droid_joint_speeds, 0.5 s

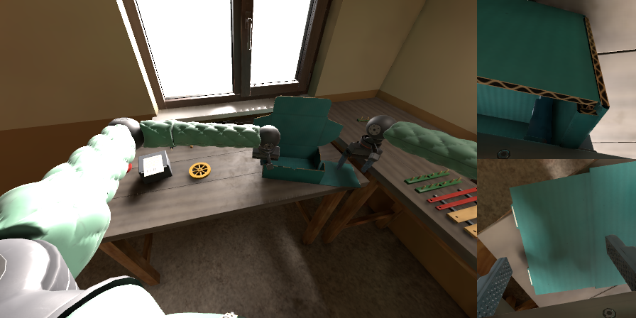R joints 79 51 -88 96 86 -82 33, 809 -291 49, -2 8 -100, -22 97 8, 100. L joints 73 38 -88 111 55 -85 83, 755 87 24, 33 5 -94, -14 99 0, 9. Torso joints 588. Base. Head 17 42. Camera 140 24 603, 71 22 -67, 29 -96 0

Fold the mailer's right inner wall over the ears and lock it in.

[-0.05, -0.03, -0.06, -0.02, -0.05, 0.09, 0.02, 0.09, 0.00, 0.00, 0.00, 0.00, 0.00, 0.00, 0.00, 0.95, 0.002, 0.000, 0.000, 0.000, 0.00, 0.00]
